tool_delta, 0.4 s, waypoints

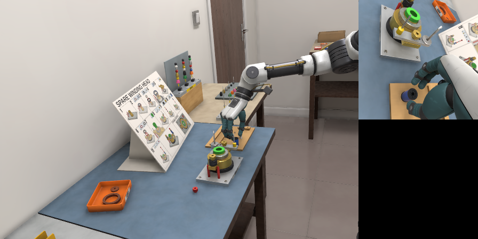R 148 515 1071, -1 100 0, -84 -1 -54, 28, tips 15 25 124, 24 68 125, 7 69 125, -10 40 66, -21 39 59. Base. Camera 567, -5 37 93, 99 13 0

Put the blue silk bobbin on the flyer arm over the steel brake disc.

R500500515500500500485t500510500i500495500m500490500r500500500l500500500 B500500500
